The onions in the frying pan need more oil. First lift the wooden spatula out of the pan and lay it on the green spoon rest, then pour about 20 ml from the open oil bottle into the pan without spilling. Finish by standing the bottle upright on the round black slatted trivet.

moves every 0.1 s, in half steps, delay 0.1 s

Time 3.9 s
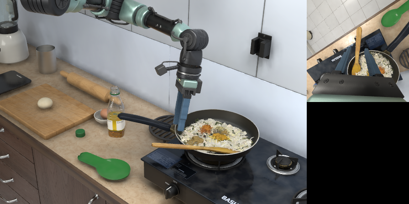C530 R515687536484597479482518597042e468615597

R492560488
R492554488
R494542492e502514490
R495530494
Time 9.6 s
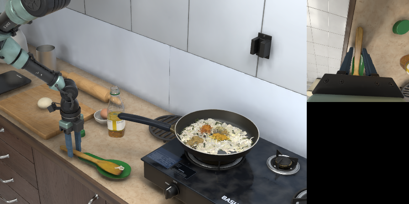C530 R429749592500600499558500582032e381630573

hold
hold
hold
R500484500
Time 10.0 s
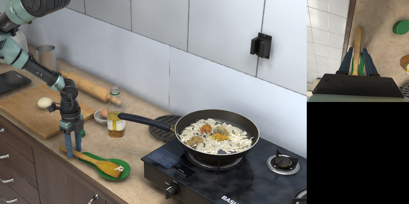C530 R429749592500600500558500582031e381630573

R503466501500500500540
R513448507503504501540
R528436515505510504540
R549428526506520508529
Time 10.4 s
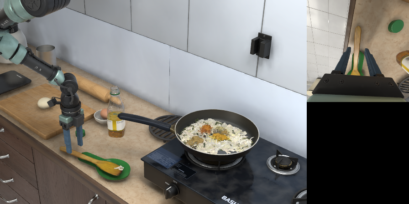C530 R431740593499600501560500580058e379624576

R567426535511530512500e534482554
R568422541516542514500e543480559
R563418544522550516500
R551418543526554516500
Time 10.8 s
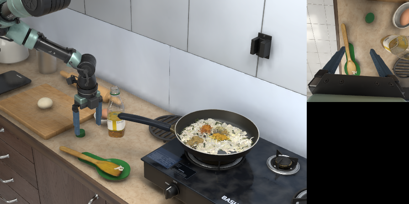C530 R443725600493599510576499565080e385620586

R544424543527558513500
R543438545528558511500
R548450545527554509500
R545464540523546506500
